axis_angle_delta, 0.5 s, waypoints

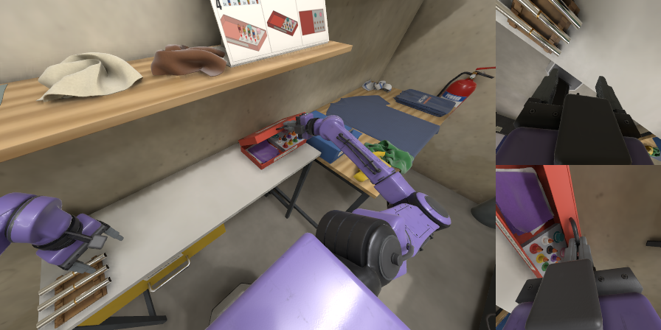R 504 -585 178, 90 1 -43, 43 0 90, 8. L 448 181 132, -1 0 -100, 50 -87 0, 74. Base. Head -38 48. Camera 111 -47 616, 53 -41 -74, -62 -79 0

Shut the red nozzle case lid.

right position: -2.9 -0.4 -4.5; rotation: -0.83 0.45 -0.34 1.1; gripper: 0.5
left position: 0.1 -0.1 0.0; rotation: 0.96 0.28 0.05 0.1
base: 0.0 0.0 0.0
